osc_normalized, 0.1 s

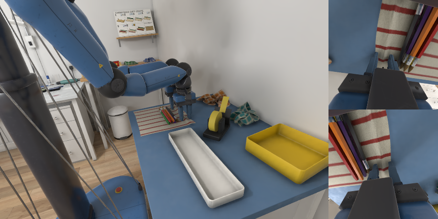R 513 -9 13, 0 0 -100, 100 4 0, 30. L 509 135 13, 1 0 -100, -100 -4 -1, 31. Base. Camera 275 -688 397, 18 89 -42, 97 -24 -10

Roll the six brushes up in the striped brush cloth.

[0.000, 0.000, 0.000, 0.004, 0.001, 0.000, 0.36, 0.003, -0.002, 0.000, 0.003, 0.003, 0.000, 0.36, 0.000, 0.000, 0.000]
